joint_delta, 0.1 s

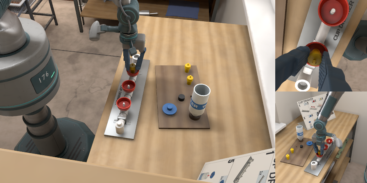R joints -18 38 118 -2 24 -85, 479 143 92, 0 -2 -100, -97 -26 0, 24. Torso joints 266. Base. Camera 763 -561 795, -22 62 -75, 94 33 0

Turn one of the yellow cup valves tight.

R499497505523489770477 B500500500
